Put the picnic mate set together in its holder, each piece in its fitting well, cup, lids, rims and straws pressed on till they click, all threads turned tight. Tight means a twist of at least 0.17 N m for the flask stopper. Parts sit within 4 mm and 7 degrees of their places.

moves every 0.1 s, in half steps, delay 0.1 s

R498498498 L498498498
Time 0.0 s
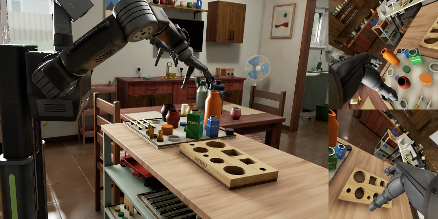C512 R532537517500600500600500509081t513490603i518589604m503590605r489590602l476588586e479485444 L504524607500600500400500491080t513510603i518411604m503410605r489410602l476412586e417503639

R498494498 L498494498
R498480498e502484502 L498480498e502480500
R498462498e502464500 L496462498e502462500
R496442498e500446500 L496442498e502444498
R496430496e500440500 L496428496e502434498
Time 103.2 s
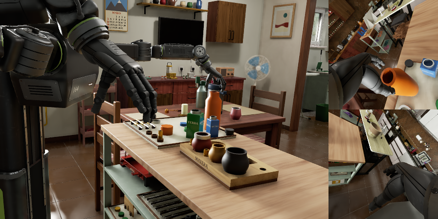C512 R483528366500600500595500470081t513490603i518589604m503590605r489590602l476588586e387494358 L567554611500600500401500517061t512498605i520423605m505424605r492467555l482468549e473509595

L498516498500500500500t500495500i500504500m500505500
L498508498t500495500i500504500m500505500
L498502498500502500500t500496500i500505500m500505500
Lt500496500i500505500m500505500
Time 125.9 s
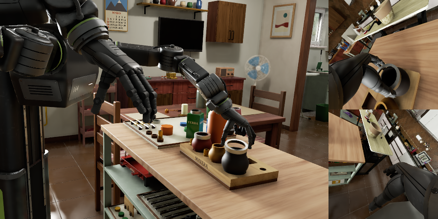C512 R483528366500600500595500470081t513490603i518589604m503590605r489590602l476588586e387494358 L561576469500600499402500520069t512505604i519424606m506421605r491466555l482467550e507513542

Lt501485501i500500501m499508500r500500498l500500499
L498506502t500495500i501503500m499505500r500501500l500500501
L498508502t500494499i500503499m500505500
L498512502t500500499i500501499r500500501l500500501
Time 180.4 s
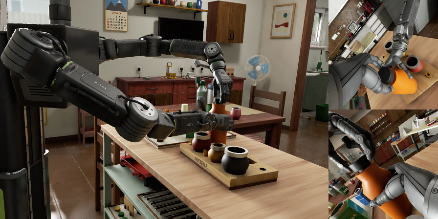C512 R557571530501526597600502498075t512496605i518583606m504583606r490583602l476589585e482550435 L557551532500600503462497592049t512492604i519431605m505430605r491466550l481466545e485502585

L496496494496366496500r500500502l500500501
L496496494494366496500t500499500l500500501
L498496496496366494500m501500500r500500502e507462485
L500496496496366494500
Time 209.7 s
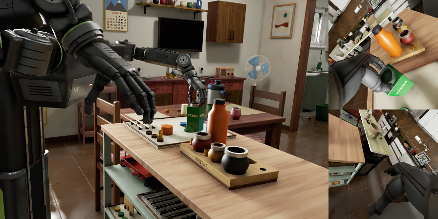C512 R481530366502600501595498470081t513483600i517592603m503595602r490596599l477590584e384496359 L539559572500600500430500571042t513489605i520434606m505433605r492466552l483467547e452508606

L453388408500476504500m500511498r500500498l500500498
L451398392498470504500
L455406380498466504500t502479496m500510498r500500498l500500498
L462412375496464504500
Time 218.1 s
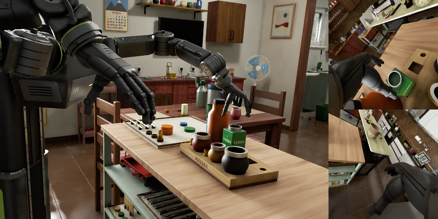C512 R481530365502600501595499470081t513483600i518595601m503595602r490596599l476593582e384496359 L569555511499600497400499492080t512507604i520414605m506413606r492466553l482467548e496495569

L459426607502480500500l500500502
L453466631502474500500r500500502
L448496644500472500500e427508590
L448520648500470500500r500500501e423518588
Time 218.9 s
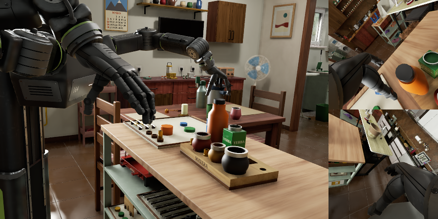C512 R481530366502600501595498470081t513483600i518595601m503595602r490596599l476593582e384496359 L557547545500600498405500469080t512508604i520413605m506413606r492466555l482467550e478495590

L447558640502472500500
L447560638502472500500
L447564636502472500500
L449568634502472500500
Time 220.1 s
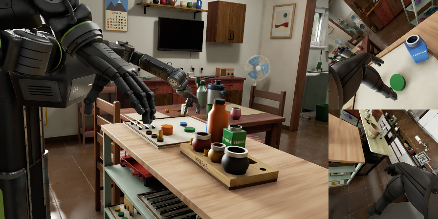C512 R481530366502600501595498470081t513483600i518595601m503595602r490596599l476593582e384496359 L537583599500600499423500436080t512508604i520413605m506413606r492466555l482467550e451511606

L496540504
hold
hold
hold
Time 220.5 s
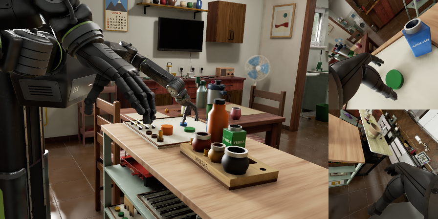C512 R481530366502600501595498470081t513483600i518595601m503595602r490596599l476593582e384496359 L537592601500600499424500436080t512508604i520413605m506413606r492466555l482467550e454512605

hold
hold
hold
L498518498502500500500t500493501i500505501m500504500
L498536498
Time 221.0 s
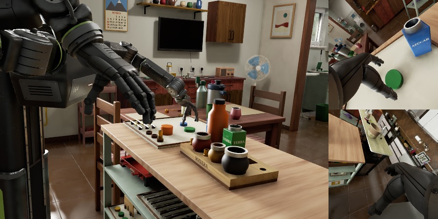C512 R481530366502600501595498470081t513483600i518595601m503595602r490596599l476593582e384496359 L537592601500600499424500436080t512508604i520413605m506413606r492466555l482467550e454512605

L498550498i500505500m500504500
L498552500t500496500i500503500m500504500
L498542500t500497500i500503500m500504500
L498530500i500503500m500504500
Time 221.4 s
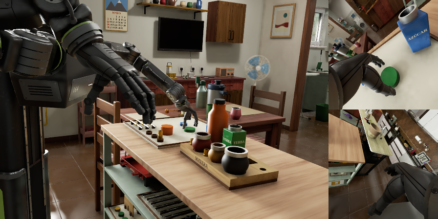C512 R481530366502600501595498470081t513483600i518595601m503595602r490596599l476593582e384496359 L537599600500600500424500436069t513500605i520419606m506418605r492466555l482467550e458513604

Lt500497500m500504500
Lt500497500i500503500m500505500
L498502500500502500500t500497500i500503500m500505500
Lt500497500m500505500
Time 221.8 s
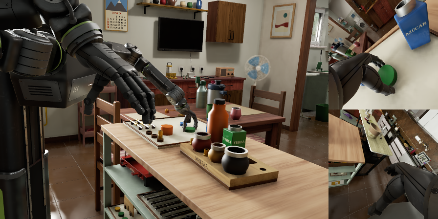C512 R481530366502600501595498470081t513483600i518595601m503595602r490596599l476593582e384496359 L537602600500600500424500436061t513497605i520423606m505423605r492466555l482467550e459514603

Lt500497500i500503500m500505500
L498500500500502500500t500497500i500503500m500505500
Lt500497500m500505500
L498498500500502500500t500501500i500503500m500500499
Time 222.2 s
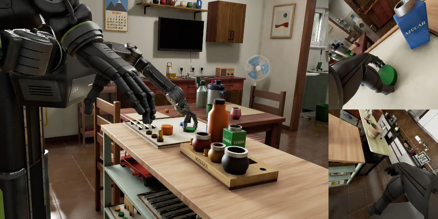C512 R481530366502600501595498470081t513483600i518595601m503595602r490596599l476593582e384496359 L537602600500600500423500436055t513495605i520427606m505428606r492466555l482467550e459514603

L498498500500502500500i500503500
L498496500m500499500
L498478500500502500500t500501500i500503500
L500456498i500503500
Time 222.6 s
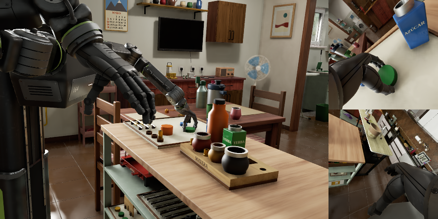C512 R481530366502600501595498470081t513483600i518595601m503595602r490596599l476593582e384496359 L537602600500600500422500437055t513496605i520429606m505427605r492466555l482467550e459514603

L506422495500502500500t500501500i500503500
L515396489500504500500t500497500i500499500m500502500
L532382473498506500500t500490500i500502499m500505499r500500499l501500499
L552380456498510500500t501483499i500505499m500508498r500500497l501500498
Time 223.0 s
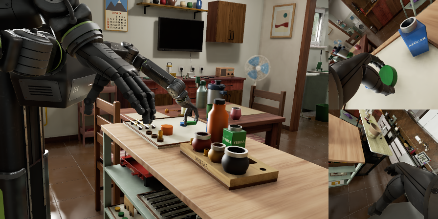C512 R481530366502600501595498470081t513483600i518595601m503595602r490596599l476593582e384496359 L538591600500600500421500438055t513496605i520430606m505428605r492466555l482467550e456512604

L571388440496514502500t501484499i499508499m500508498
L582396426496518502500t501484498i499510499m500509498l501500498
L587406415494520502500t501484498i499511499m500510499r500500498l501500498
L586412405494522502500r500500498e579468460
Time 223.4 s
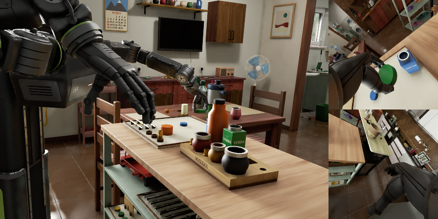C512 R481530366502600501595498470081t513483600i518595601m503595602r490596599l476593582e384496359 L549574591499600498417498444050t513493605i520430605m505430605r492466552l483467548e459509603

L580416398494522502500m500509499r500500498l500500498e580464456
L577418394496522502500
L569422387496522502500t501483499r500500498l500500498
L564424381494524502500
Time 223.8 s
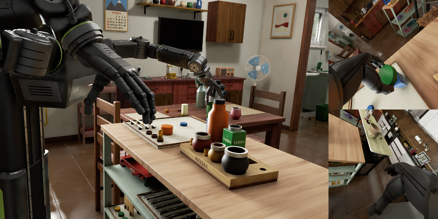C512 R481530366502600501595498470081t513483600i518595601m503595602r490596599l476593582e384496359 L561562575497600496411496454050t513494604i520431605m505431605r492466550l482467546e471505597

L554428374494524502500
L547430369494524502500r500499498l500499499e563464439
L537434365494524502500
L527436362494524502500
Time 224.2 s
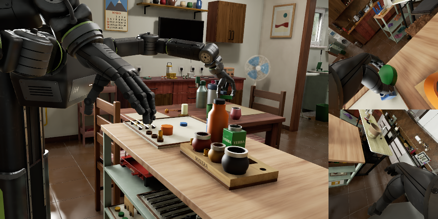C512 R481530366502600501595498470081t513483600i518595601m503595602r490596599l476593582e384497359 L570551556495600493406493465050t513494604i520431605m505431605r492466548l482467544e482500588

L517444359494526504500
L508450356494526504500
L498466353494524504500e545480433
L488482353494524504500e543484433
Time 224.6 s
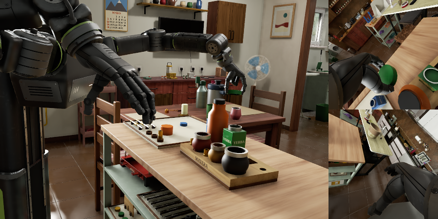C512 R481530365502600501595498470081t513483600i518595601m503595602r490596599l476593582e384497359 L573542532492599491403490480050t513494604i520431605m505431605r492465548l482466544e492495576

L483520366496522504500e539496439
L479558386496518504500
L482594420496512502500
L488612453
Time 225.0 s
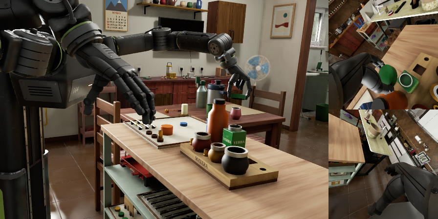C512 R481530365502600501595498470081t513483600i518595601m503595602r490596599l476593582e384497359 L571546514490599490401488489050t513494604i520431605m505431605r492465548l482466544e496494569

L492608479498504500500
L495592492
L496564498
L498538500
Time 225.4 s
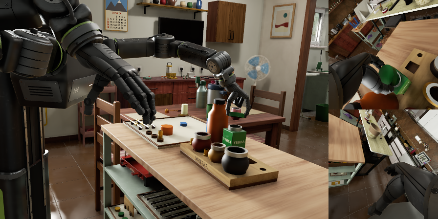C512 R481530365502600501595498470081t513483600i518595601m503595602r490596599l476593582e384497359 L570563510489599490401488492050t513494604i520431605m505431605r492465548l482466544e499503566

L498518502
hold
hold
hold
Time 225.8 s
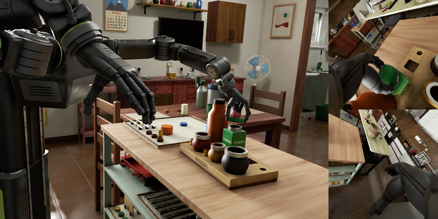C512 R481530365502600501595498470081t513483600i518595601m503595602r490596599l476593582e384497359 L570565510489599489401488492050t513494604i520431605m505431605r492465548l482466544e499504566

hold
hold
hold
L498498504
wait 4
L500500502
L500504500
L500506500
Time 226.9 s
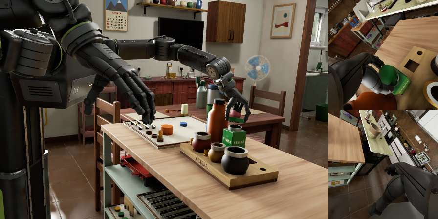C512 R481530365502600501595498470081t513483600i518595601m503595602r490596599l476593582e384497359 L570565510489599489401488492050t513494604i520431605m505431605r492465548l482466544e499504566

L500510500
L500512502
L498514502
L498512500
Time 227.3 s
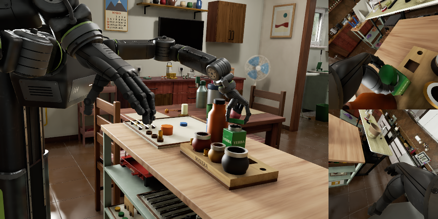C512 R481530365502600501595498470081t513483600i518595601m503595602r490596599l476593582e384497359 L570567510489599489401488492050t513494604i520431605m505431605r492465548l482466544e499505566

L496510500
L494506498
L492504497
L490504495502500498500e502492494
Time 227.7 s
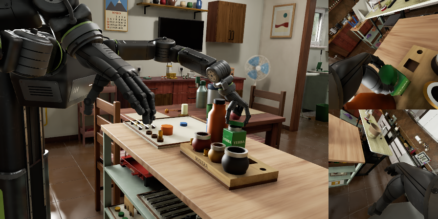C512 R481530365502600501595498470081t513483600i518595601m503595602r490596599l476593582e384497359 L570568510489599489401488492050t513494604i520431605m505431605r492465548l482466544e499505566

L492504495506500495500
L492504495511502489500
L494504496515500485500
L494506498515500483500
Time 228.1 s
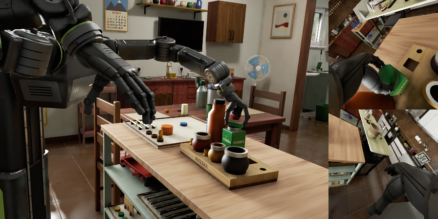C512 R481530365502600501595498470081t513483600i518595601m503595602r490596599l476593582e384497359 L569569509491599492401491491050t512494604i520431605m505431605r492465548l482466544e500504565

L498508500511500487500
L500510502507500491500
L500510504504500494500
L500508502
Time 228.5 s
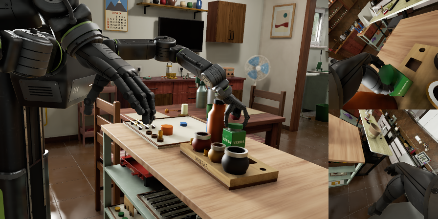C512 R481530365502600501595498470081t513483600i518595601m503595602r490596599l476593582e384497359 L569571509499600499400499491050t512494604i520431605m505431605r492465548l482466544e500504564

L498506502
hold
hold
hold
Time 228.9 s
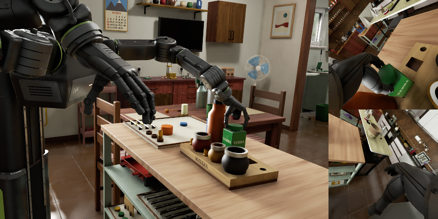C512 R481530365502600501595498470081t513483600i518595601m503595602r490596599l476593582e384497359 L569572509500600500400500491050t512494604i520431605m505431605r492465548l482466544e500505564

L498500502t501489500i499506500m500505500r500499500
L498498502500502500500t500498500i500501500m500501500r500499500
Lt500501500i500499500m500499500r500501500
Lt500501500i500498500m500499500r500501500
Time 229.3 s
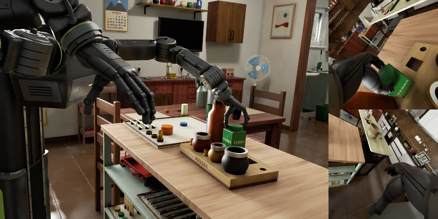C512 R481530365502600501595498470081t513483600i518595601m503595602r490596599l476593582e384497359 L569572509500600500400500491051t512494604i520431605m505431605r492465548l482466544e500505564

L498490502t500502500i500498500m500498500
L498480502t500502500i500497500m500497500
L498470502t500503500m500496500
L498466502t500502500i500497500m500497500
